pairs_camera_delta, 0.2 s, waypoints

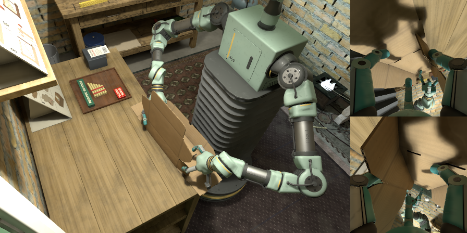R -87 29 1232, 0 100 0, 98 0 19, 102, tips 0 -58 147, 51 30 147, -51 30 147. L 84 203 1117, -41 13 90, -80 42 -43, 92, tips 0 55 147, 47 -27 147, -46 -27 147. Base. Camera 1860, 7 -61 -79

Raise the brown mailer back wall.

R: position x=-2 y=+4 z=+11 rotation rx=+0.7 ry=-0.6 rz=+0.7 grip=+20 thumb thumb_x=+0 thumb_y=+1 thumb_z=+0 index index_x=+33 index_y=+4 index_z=-9 middle middle_x=+0 middle_y=+0 middle_z=+0 | L: position x=-4 y=-28 z=+23 rotation rx=-1.5 ry=+1.0 rz=+1.6 grip=-1 thumb thumb_x=+0 thumb_y=-2 thumb_z=+0 index index_x=+0 index_y=+0 index_z=+0 middle middle_x=-1 middle_y=+1 middle_z=+0 | base forward=+0 left=+0 turn_left=+0.0
